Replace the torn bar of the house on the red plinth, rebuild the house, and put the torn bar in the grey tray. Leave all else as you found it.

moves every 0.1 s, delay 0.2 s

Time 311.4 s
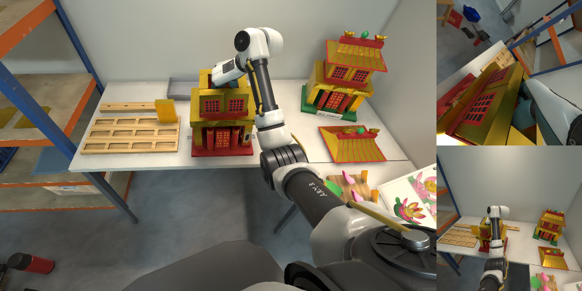C553 R506618393501595531400502497008t515531624i515565625m506544564r490541557l478541552e539606312

R529479499
R540476499r500502499
R549477499
R552481499
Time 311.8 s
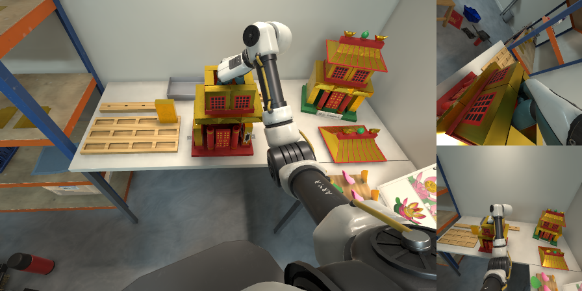C553 R513613393501595531400502497009t515531624i515565625m506545563r490541557l478541551e545605314

R555488499
R556496499
R555504499
R553512499500500501500
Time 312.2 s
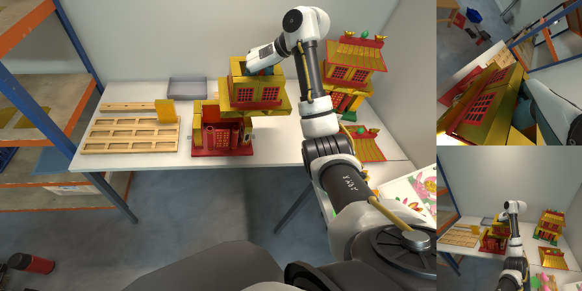C553 R534606393501595531400502497009t515531624i515565625m506545563r490543556l478541551e564598314

R550522499
R546531499
R539538498
R533543498
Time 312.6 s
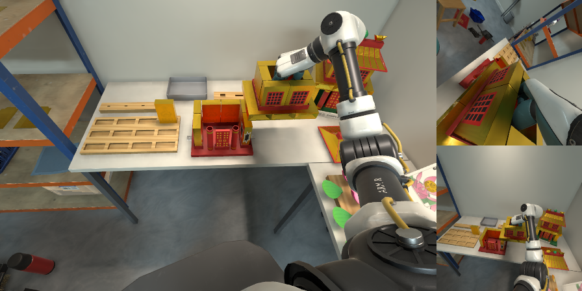C553 R557612393500595531400501497009t515531624i515565625m506545563r490543556l478541551e581593308

R526548499
R519551499500500500500
R512551499
R507548498
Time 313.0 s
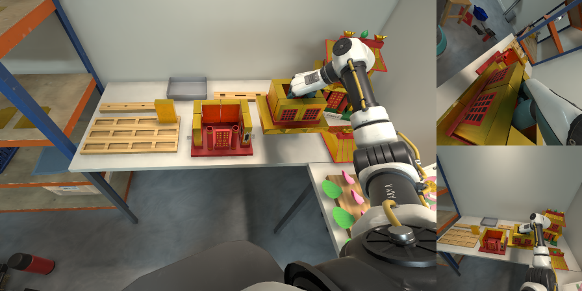C553 R571630393500595531400501497009t515531624i515565625m506545563r490543556l478541551e586594304

R503538498
R500527498
R500516498
R499510498
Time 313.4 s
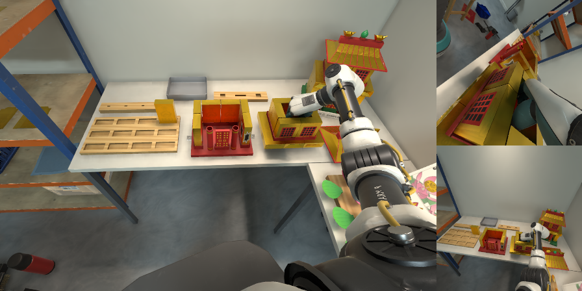C553 R575651393499595531400500496009t515531624i515565625m506545563r490543556l478541551e581598305

R499503498
Rt501507498i501492498
Rt500503500i500498500
Rt500499500i500501500
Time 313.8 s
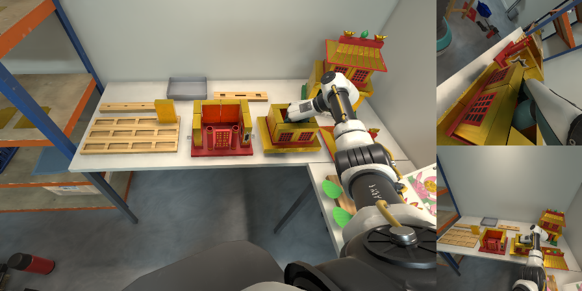C553 R575657393500595531400501497009t515531624i515565625m506545563r490543556l478541551e578599307

Rt500497500i500503500
hold
hold
Rt500497500i500499500m500499503r500499502l500499501
Ri500500501m500499506r500499504l500499503
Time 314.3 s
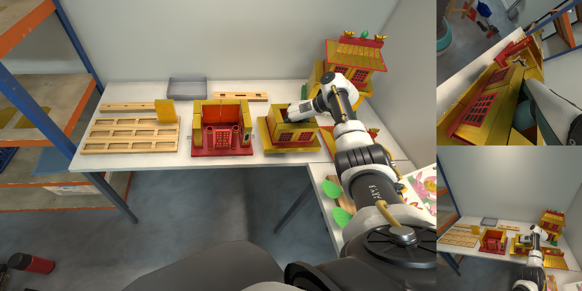C553 R575657393500595531400501497014t515528624i515568625m506545563r490543556l478541551e578599306

R500498498i500501500m500500506r500497505l501497504
Ri500501500m500501505r500499506l501499505
Rt501499500m500501504r500500504
R499496498m500500502r500501503l500500503
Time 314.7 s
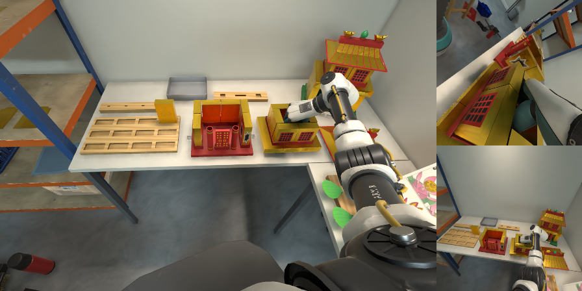C553 R576657393500595531400501497016t514525624i515569625m507544569r490540562l479539555e578599307

R499491498m500500502r500500502
R499484498l500500502
R500473499m500500502r500499501
R500465498r500499501
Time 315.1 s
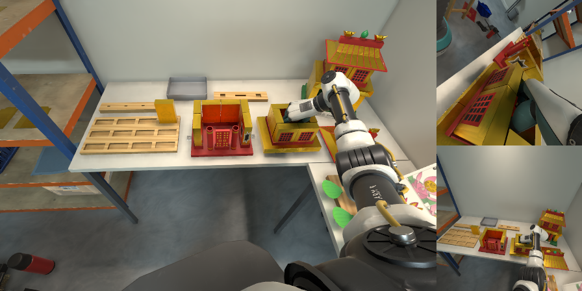C553 R575655393500595531400501497017t515525624i515569625m507544572r490541565l478539558e579599306

R499459498
R496458497t500495500i500504500m500499501
R483462496
R468469494499500500500
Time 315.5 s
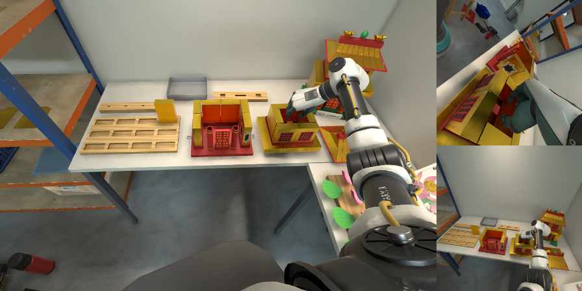C553 R575641393500595531400501497017t515525624i515569625m507544573r490540566l478539559e583597304

R454478492498500501500
R446487491498500501500i500501500
R443496490498499500500
R443502490498499500500
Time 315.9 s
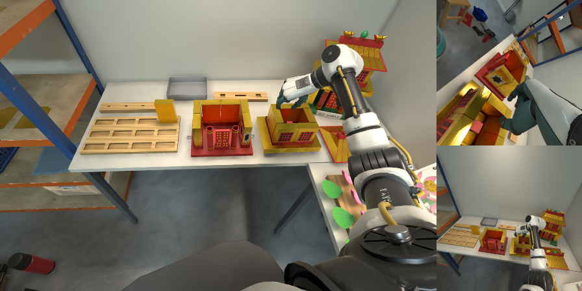C553 R558630390500596529400501497023t515520624i515573625m507543574r490540566l478539559e583599303

R447507491498500501500
R452511491498500501500
R462511493
R474509495
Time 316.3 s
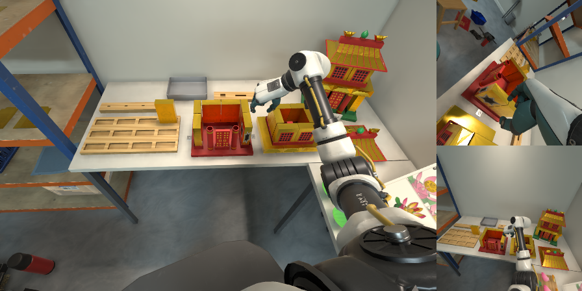C553 R538632387499596527400500496024t515520624i515574625m507543574r490540566l478539559e573606303

R487504497
hold
hold
hold
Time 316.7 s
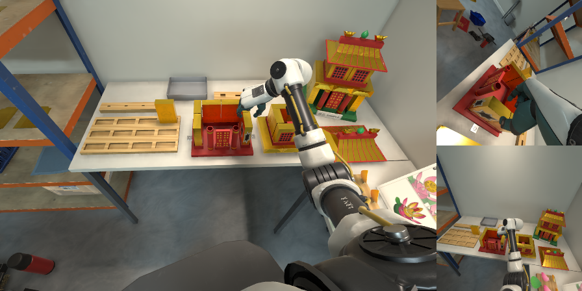C553 R529636386499597526400500496024t515520624i515574625m507543574r490540566l478539559e564612303

R501505498500501500500
R502511498
R501513499500501500500
R500512499
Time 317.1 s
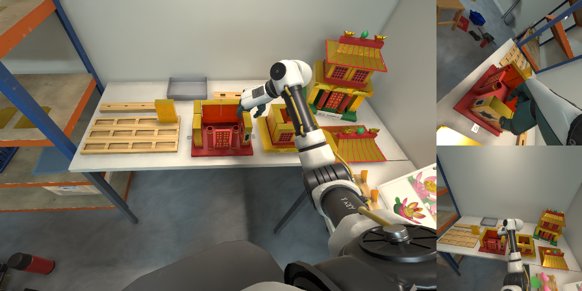C553 R530638386499597526400500497024t515520624i515574625m507543574r490540566l478539559e564612302

R500511499
R500508499
R499504498
hold
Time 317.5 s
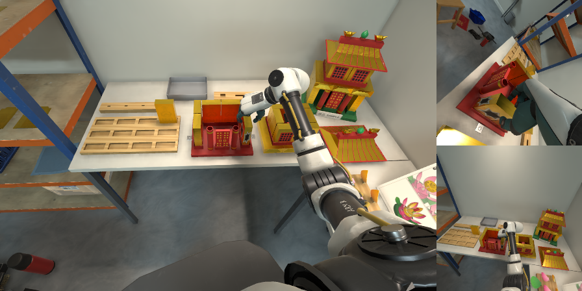C553 R530644386499597526400500497024t515520624i515574625m507543574r490540566l478539559e564614301

hold
Rt500504500i500495500
R500498499
Rt500504500i500495500
Rt500503500i500495500
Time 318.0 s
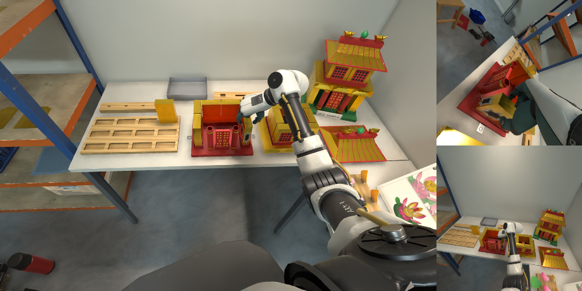C553 R530644386499597526400500497021t515522624i515571625m507543574r490540566l478539559e564614301

Rt500503500i500495500
Rt500503500i500495500
Rt500501500i500497499
Rt500505499i501495498m500500497r500501498l501500498
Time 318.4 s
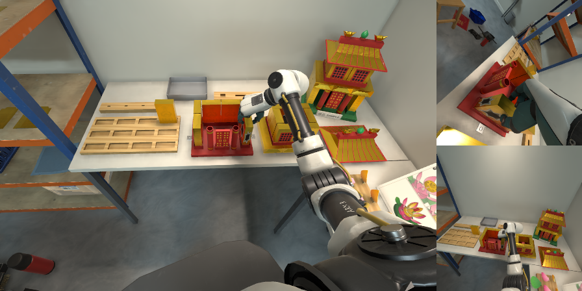C553 R530644386499597526400500497016t515525624i515567626m507543574r490540566l478539559e564614301

R499497499r500500497
R499492499t500507499i500495499m500500497r500500497l501500497
R499485498m500500497r500500497
R500478496t500506499i500494499m500500497r500500497l500500498
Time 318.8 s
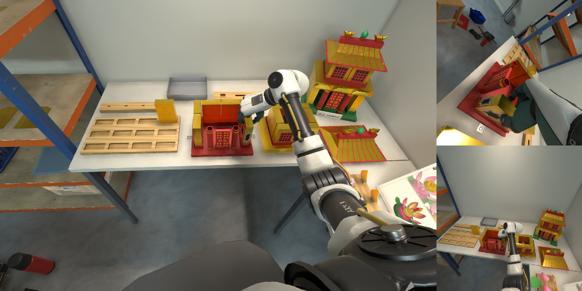C553 R530644386499597526400500497015t515525624i516566625m507543571r490540564l479539558e564614301

R500474494m500500497l500501498
R501473493500501500500
R504472493500503500500m500501498r500501499l500501499
R512466489500507500500
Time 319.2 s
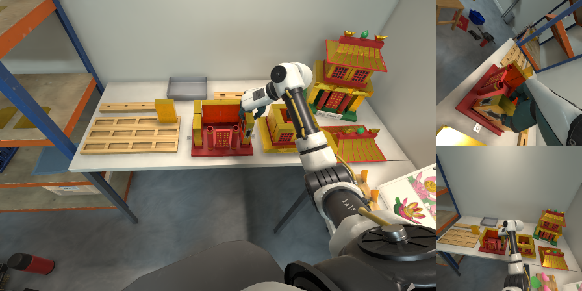C553 R530637385499597526400500497014t515526624i515566625m507543568r490540561l479540555e566612301

R521460485500511500500
R529458488500513500500r499501499l500500499
R533459496500513500500
R530464512499513500500
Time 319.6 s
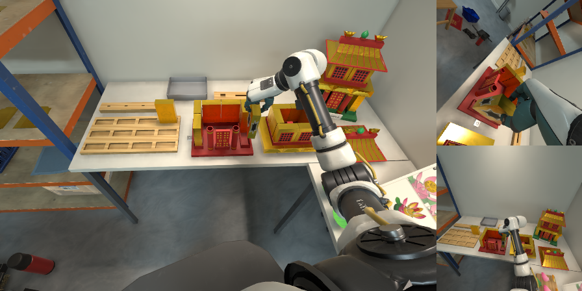C553 R535623381502596526400500507014t515526624i515566625m507544566r490541560l479541554e577608299

R523471526499512500500
R513481529500508500500
R506489523500504500500
R502494512
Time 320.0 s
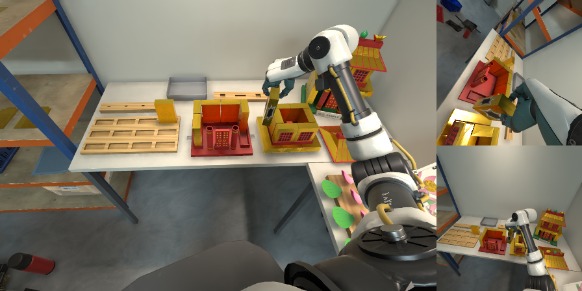C553 R548608387507597524404500527014t515526624i515566625m507544566r490542559l478541553e583598304

R500496503501501499500
hold
hold
hold
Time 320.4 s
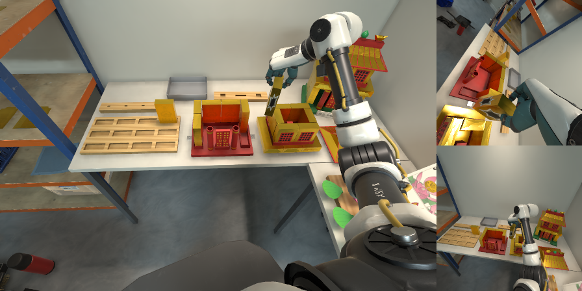C553 R550606391507597524404500529014t515526624i515566625m507544566r490542559l478541553e580597307

B503500504
B510501510
B518502516
B525502523
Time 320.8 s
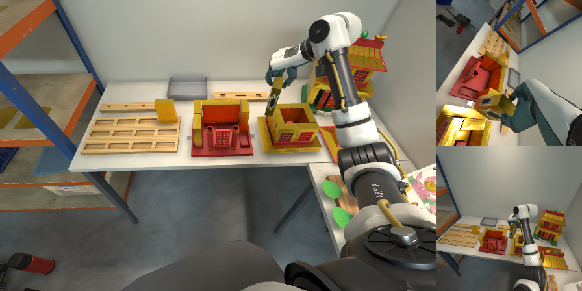C553 R550606392508597525404500530014t515526624i515566625m507544566r490542559l478541553e579597307

B530503529
B535503534
B540504538
B544505542
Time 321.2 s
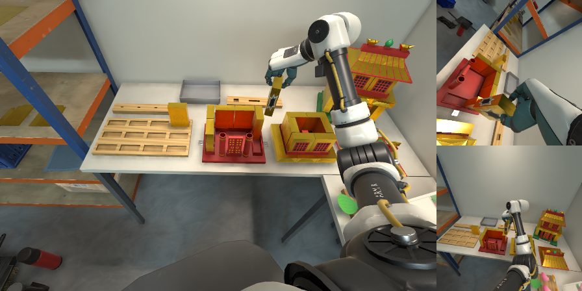C553 R549606392508597525404500529014t515526624i515566625m507544566r490542559l478541553e579597308

B546505545
B547505546
B547506546
B546506545
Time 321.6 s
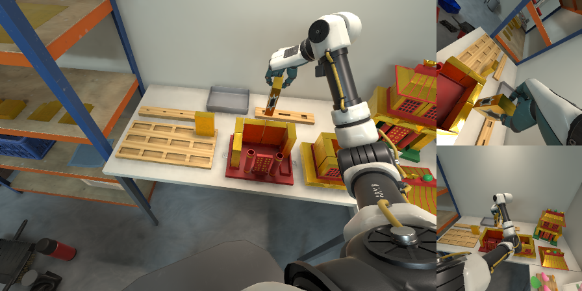C553 R549606391508597525404500529014t515526624i515566625m507544566r490542559l478541553e577597311

B544505543
B541504539
B537504535
B531503530
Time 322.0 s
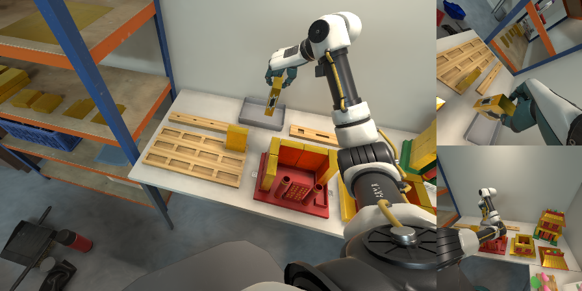C553 R550606391508597525404500529014t515526624i515566625m507544566r490542559l478541553e578597309

B525502525
B519502519
B513501512
hold
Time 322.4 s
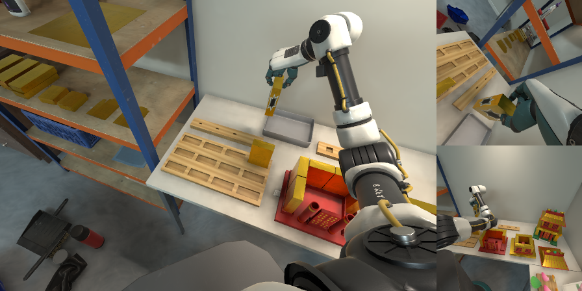C553 R550606391508597525404501529014t515526624i515566625m507544566r490542559l478541553e581597305

hold
hold
hold
hold
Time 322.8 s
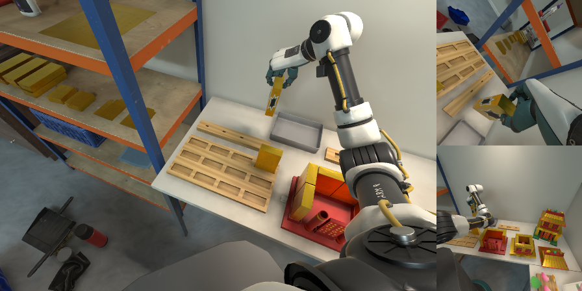C553 R550606391508597525404500529014t515526624i515566625m507544566r490542559l478541553e581597306

hold
hold
hold
hold
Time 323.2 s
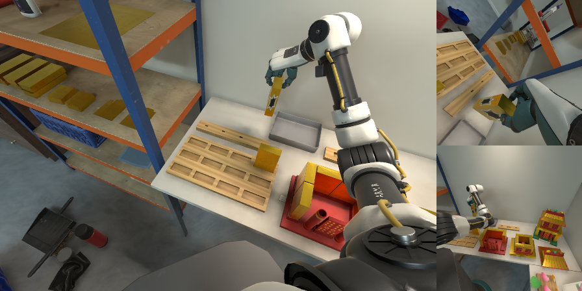C553 R550606392508597525404500529014t515526624i515566625m507544566r490542559l478541553e579597307

hold
hold
R499506504
R499516510500501500500
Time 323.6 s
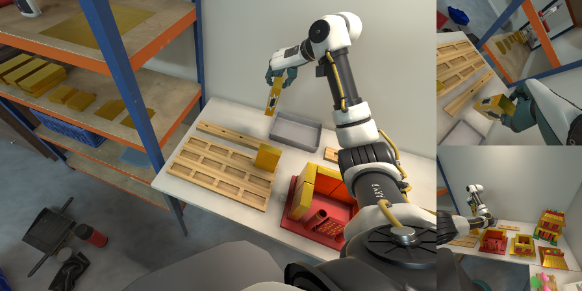C553 R550606391508597525404500530014t515526624i515566625m507544566r490542559l478541553e580597307

R499528517500503500500
R499537523500504499500
R499544526500505499500
R498547526500506499500
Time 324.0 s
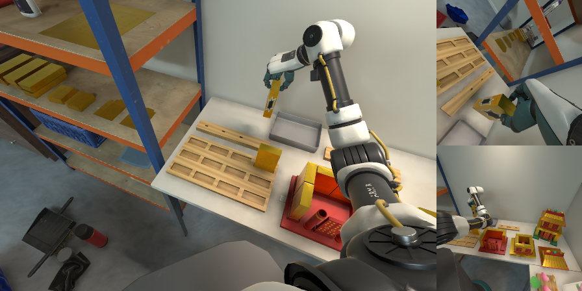C553 R550615397508597524405500532014t515526624i515566625m507544566r490542559l478541553e572600309

R498548524500506499500
R499546520500505499500
R500537512
R500527505501501499500
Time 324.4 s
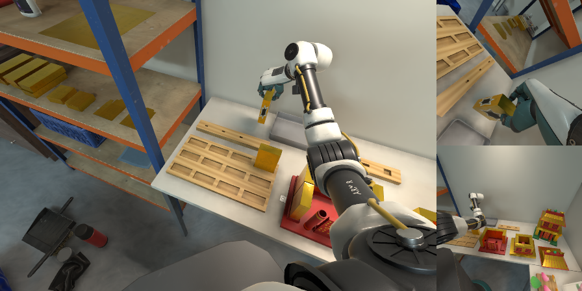C553 R549636408511597522408502539014t515526624i515566625m507544566r490542559l478541553e561601313

R500517500
R500510499
R500505498
Rt499504499i501495499
